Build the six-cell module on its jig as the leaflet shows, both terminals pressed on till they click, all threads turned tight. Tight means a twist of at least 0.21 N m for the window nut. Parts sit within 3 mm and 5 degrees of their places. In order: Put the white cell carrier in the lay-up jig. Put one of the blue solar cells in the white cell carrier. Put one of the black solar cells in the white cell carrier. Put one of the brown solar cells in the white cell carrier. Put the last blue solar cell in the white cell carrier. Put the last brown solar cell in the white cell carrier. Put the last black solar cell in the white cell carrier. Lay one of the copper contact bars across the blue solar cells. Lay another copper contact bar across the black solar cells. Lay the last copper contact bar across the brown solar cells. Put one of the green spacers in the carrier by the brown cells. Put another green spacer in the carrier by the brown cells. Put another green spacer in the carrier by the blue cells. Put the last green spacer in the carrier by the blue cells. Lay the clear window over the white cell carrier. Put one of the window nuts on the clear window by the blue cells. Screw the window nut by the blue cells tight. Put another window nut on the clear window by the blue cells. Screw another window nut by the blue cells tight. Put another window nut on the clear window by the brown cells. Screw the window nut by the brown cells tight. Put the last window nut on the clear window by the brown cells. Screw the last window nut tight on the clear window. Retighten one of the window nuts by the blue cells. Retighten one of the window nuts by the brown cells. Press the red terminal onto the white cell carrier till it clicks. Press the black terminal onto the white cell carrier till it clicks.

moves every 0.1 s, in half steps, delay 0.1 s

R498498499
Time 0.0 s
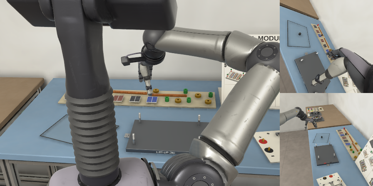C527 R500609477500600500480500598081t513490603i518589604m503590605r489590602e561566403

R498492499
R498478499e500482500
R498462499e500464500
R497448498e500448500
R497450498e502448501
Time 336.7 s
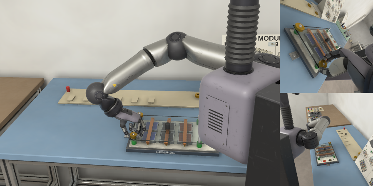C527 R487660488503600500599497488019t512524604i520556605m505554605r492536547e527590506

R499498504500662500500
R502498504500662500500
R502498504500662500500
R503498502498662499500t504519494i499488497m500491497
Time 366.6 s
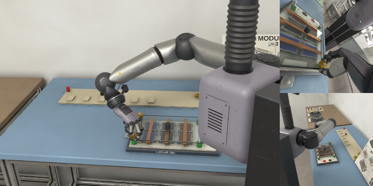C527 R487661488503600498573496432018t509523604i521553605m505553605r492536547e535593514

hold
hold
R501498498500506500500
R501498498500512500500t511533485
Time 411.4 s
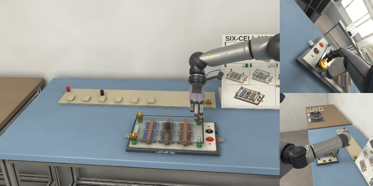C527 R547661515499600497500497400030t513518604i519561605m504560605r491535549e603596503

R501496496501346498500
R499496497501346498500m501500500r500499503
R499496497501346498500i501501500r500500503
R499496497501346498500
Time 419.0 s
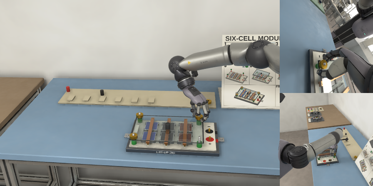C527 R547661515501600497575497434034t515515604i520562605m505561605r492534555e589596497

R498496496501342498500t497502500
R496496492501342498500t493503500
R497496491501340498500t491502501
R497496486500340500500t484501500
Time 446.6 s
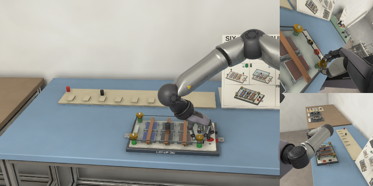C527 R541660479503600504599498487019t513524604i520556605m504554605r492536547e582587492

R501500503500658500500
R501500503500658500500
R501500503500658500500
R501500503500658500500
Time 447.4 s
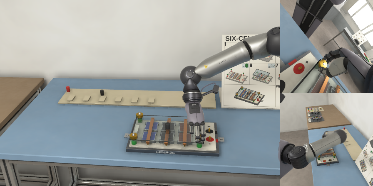C527 R541660480504600498476499403019t513524604i520556605m504554605r492536547e610588504

R503498499498610503500
R501498498498564503500
hold
hold
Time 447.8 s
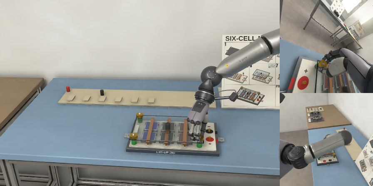C527 R542660480502600495434498425019t513524604i520557605m504554605r492536547e620584505

hold
hold
R499500497500492500500t503514496i499490498m501495498
R499500497500482500500t501505499i500497499m500498499
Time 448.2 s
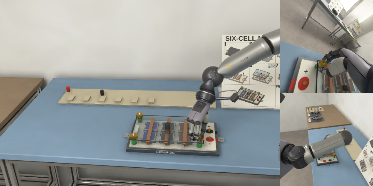C527 R542660480501600495434498425019t513524604i520557605m504555605r492536547e621584505

R499500497500460500500t500499500i500501500m500501500
R499500497502434501500t500498500i500502500m500502500
R499500497502402501500t499497500i499503500m500503500
R501500496502376501500t499496500i500503500m500504500
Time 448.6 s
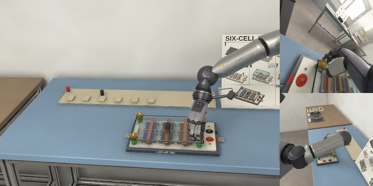C527 R542660480502600497458498409024t513522604i520560605m504558605r492536547e615587505

R501498496500358500500
R498498496499350502500t500498500i500500499
R498498496497346501500t500498500i500499500r500499504
R498496496498346499500m501501500
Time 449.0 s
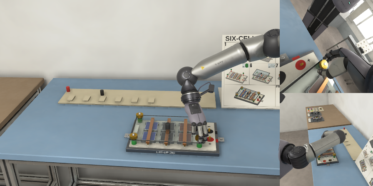C527 R542660480503600499534498406029t513519604i520561605m504560605r492535548e598591501

R499498494500346500500r500499505
R501496496500346500500r500499505
R499498497500346500500i500501500
R499496497501346498500r500500503e451458459
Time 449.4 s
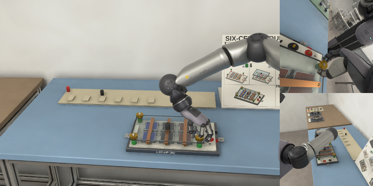C527 R542660480503600501592498462031t513518604i520561605m505561605r492534554e585590494

R499498497501346498500
R499496497501346498500
R501498498501346498500
R501498498499346497500
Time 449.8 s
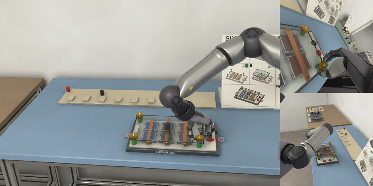C527 R542660480501600503586497552031t513518604i520562605m505561605r492534555e581582490

R501498498499348497500
R502498497499348497500
R502498497501348498500
R501498496500346500500
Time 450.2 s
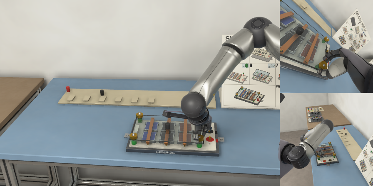C527 R542660480500600503530497595031t513518604i520562605m505561605r492534555e586575491

R501498496500346500500
R501498496501346498500
R502498497501346498500
R501496496501346498500
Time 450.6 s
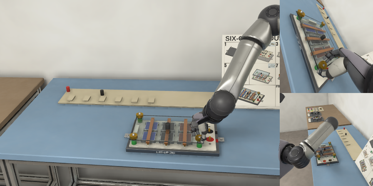C527 R542660480498600502441497581032t513517604i520562605m505561605r492534555e599568495

R501496496500346500500
R502496497502354501500
R503498499502392501500
R502498501
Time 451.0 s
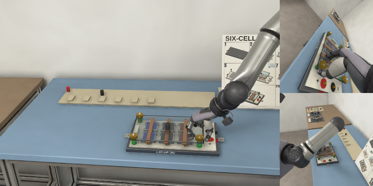C527 R542659480497600501404497526032t513517604i520562605m505561605r492534555e614564497

hold
hold
hold
R498498499500500500500
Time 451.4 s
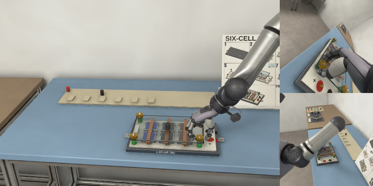C527 R542659480497600501401497516032t513517604i520562605m505561605r492534555e615563496

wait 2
Rt500504500i500496500m500496500
Rt500505500i500495500
Ri500495500m500496500
R498500499500502500500t500499500i500495500m500496500
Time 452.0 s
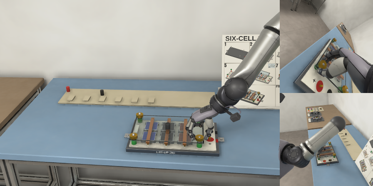C527 R542659480497600501401497516025t513520604i520558605m505558605r492534555e615563496

Ri500495500m500496500
R498500499500506500500i499500500m500498500
R501500498500516500500t500509498i499497499m500498499r500500499e503512507
R501500498500532500500t501518496i499494498m500495498r500500497
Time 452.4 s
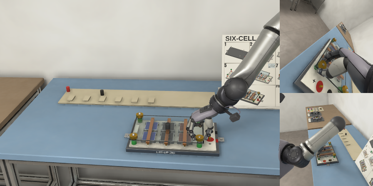C527 R542659480497600501402497517024t513519604i520556606m505555605r492534555e615563497

R499500497500570500500t502523493i499490497m500492496
R497500498500608500500t502520494
R497500498500638500500t502520494i498489497m499490496r500500498
R497500498500652500500r500500498
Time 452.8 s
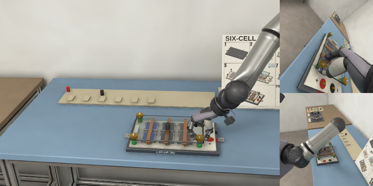C527 R542660480497600501415497553020t512522604i520554605m505555604r492534553e608566497

R498500499503658499500t503521493r500500498e380534470
R499500497503660499500
R499500497503660499500i499491497r500500498
R499498497501660498500
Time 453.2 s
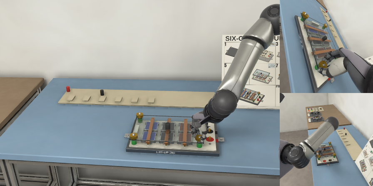C527 R541660480499600503483497599019t512522604i519553605m504554604r492534550e591572492

R499498497501660498500
R498498496501660498500r500501498
R498500496500660500500
R497500498500660500500
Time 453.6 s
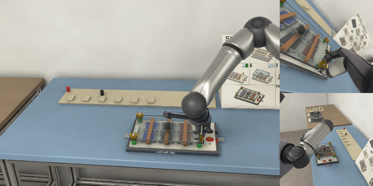C527 R542660480502600503564497577019t512522604i520553605m504555605r492535548e581579489

R498500499500660500500
R498498499500658500500r499501499
R498498499500658500500
R498498499500658500500
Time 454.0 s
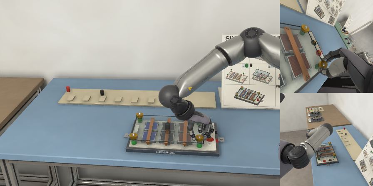C527 R542660480503600500600497502019t513523604i520554605m504555605r491536547e582586491

R498500499500660500500
R498500499500660500500
R498498499500660500500
R500498500500660500500
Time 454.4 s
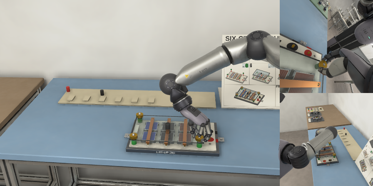C527 R542660480502600498567497426019t513523604i520554605m504555605r491536546e592589498

R500498500500660500500
R500500500499660502500
R500500500499660502500
R500498500499652502500
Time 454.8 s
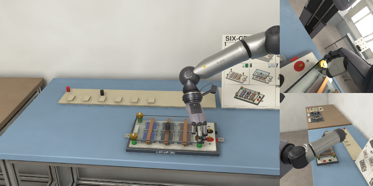C527 R542660480500600498487498401019t513523604i520554605m504555605r491536546e611586504

R498498499499612502500
R498498499498566503500t501519494
hold
hold
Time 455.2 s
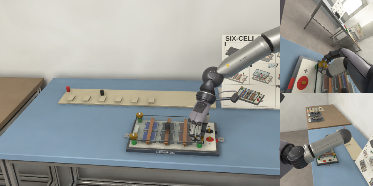C527 R542660480498600497434496425019t513523604i520554605m504555605r491536546e620581504

hold
hold
R498498499503492499500t500515496i499492498m500492498
R498498499503480499500t500505499i500497499m500497499
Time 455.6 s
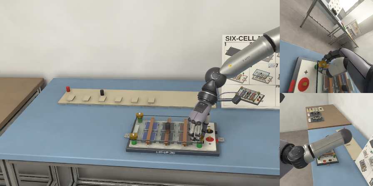C527 R542660480498600497433496426020t513523604i520555605m505555605r491536546e621581504

R498500499503456499500t500499500i500501500m500501500
R498500499500432500500t500498500i500502500m500502500
R498500499500400500500t499497500i500503500m500503500
R498500499500374500500t499496500i500504500m500504500
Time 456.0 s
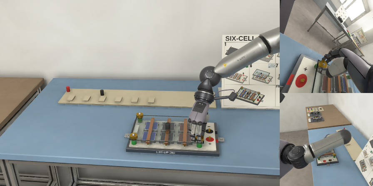C527 R542660480499600497458497409025t514520604i521558606m505558605r491536546e616585504

R498500496500358500500
R498498496500350500500i499502500
R498498496498348499500r500499503
R499498497500346500500r501498505
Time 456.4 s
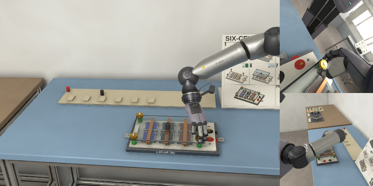C527 R542660480501600497534497406031t513517604i520561606m505561605r491536547e598589501

R498498496501346498500m501501500r501498506
R501498496501346498500r500499505
R501498496501346498500r500500504
R499498497501346498500
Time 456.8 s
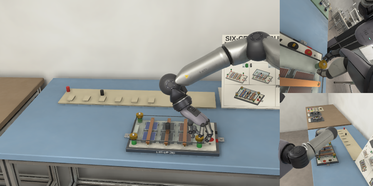C527 R542660480503600498592497461032t513517604i520561606m505561605r492534554e585589494

R499498497503346499500
R499498497503346499500
R499498497502346501500
R501498498501346498500
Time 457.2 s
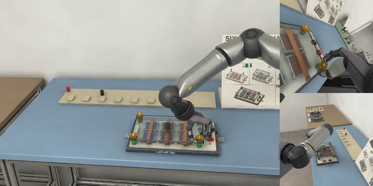C527 R541660480503600501591497542032t513517604i520561606m505562605r492534555e581583490

R501498498501346498500
R501498498501346498500
R502498497500346500500
R501498496500346500500
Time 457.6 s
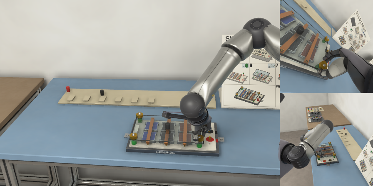C527 R541660480501600503530497595032t513517604i520561606m505562605r492534555e585575491

R501498496500346500500e585460532
R501500496500348500500
R501498496500348500500
R502498497500346500500
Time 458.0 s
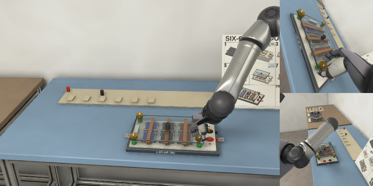C527 R541660480498600502450497587032t513517604i520561606m505562605r492534555e599569495

R502498497500346500500
R502498497502354501500
R501498498501392503500e561486503
hold
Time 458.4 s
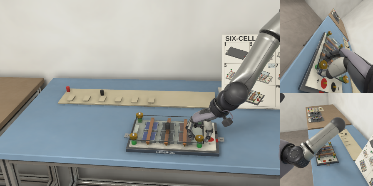C527 R542660480497600501404497527032t513517604i520561606m505562605r492534555e614565498

R499498502500474500500
R499498502500492500500
hold
hold
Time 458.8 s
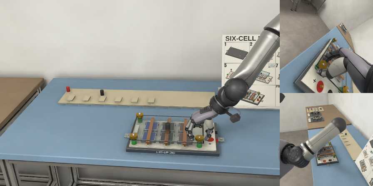C527 R542660480496600500401496515032t513517604i520561606m505562605r492534555e616565497

Rt499504500i500495500m500495500
R498500499t499505500i500494500
Rt500505500i500494500m500495500
R498500499500502500500t500504500i500496500m500495500
R499500497500504500500t500499500i500499500m500495500
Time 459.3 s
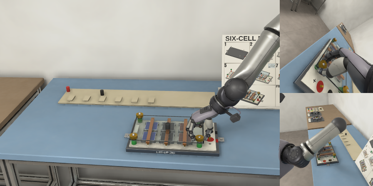C527 R542660480496600500401496515024t512521605i520556606m505557606r492534555e616565498

R499500497500506500500t500504499i500496499m500498499
R499500497500516500500t501513497i499492498m500495498r500500499
R499500497500532500500t502520494i499489497m499492496r500500497
R499498497500570500500t502517495i499491497m499493497e472518505
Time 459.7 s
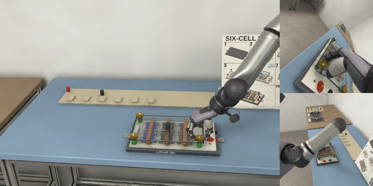C527 R542660480496600500402496520021t512521604i520555606m506555605r492534554e615565498

R498498496500608500500t503517495i498490497m500493497
R497498498501638498500t504518495i498489497m500493498r500500498
R497498498501652498500t505520494i498488496m500492497r500500498
R497498498503658499500t505522493i498488496r500500498e380534470
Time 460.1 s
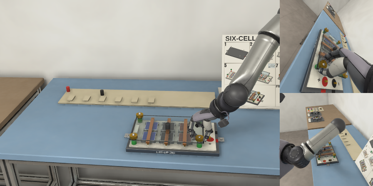C527 R542660480498600501427497569019t511522604i521554605m505553605r492534551e604568497

R497498498503660499500r500500498
R497498498503660499500t506522493r500500498
R497498498501660498500
R497498498501660498500
